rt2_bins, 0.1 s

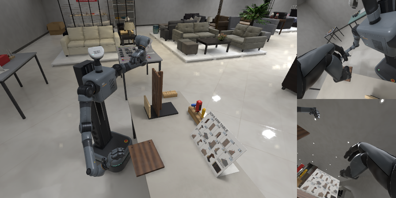R 497 -414 850, 75 67 0, 0 0 100, 41, tips 17 18 124, 26 76 125, 6 76 124, -15 76 121. L 346 135 1309, -3 -11 -99, 25 96 -11, 7, tips 17 -30 108, 25 -63 109, 6 -44 75, -13 -40 67. Base. Camera 964 -985 1799, -34 76 -56, 92 40 -1

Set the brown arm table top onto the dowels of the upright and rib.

0 128 128 125 128 128 128 146 128 128 128 128 128 128 128 128 128 128 128 128 128 128 125 128 128 128 235 128 128 128 128 128 128 128 128 128 128 128 128 128 128 128
